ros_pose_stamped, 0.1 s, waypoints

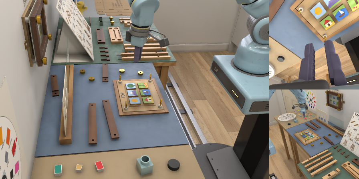R 555 67 207, 4 1 -100, -46 -89 -3, 16. Base. Camera 715 882 640, -16 -81 -56, -99 15 6
pose: {position: {x: 0.5547, y: 0.0667, z: 0.2067}, orientation: {x: -0.971, y: 0.236, z: -0.017, w: 0.011}}
gripper: {position: 0.0155}
base: {forward: 0.0000, left: 0.0000, turn_left: 0.000}

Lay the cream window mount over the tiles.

pose: {position: {x: 0.6271, y: 0.0362, z: 0.2072}, orientation: {x: -0.912, y: 0.408, z: -0.026, w: 0.018}}
base: {forward: 0.0001, left: 0.0002, turn_left: 0.000}
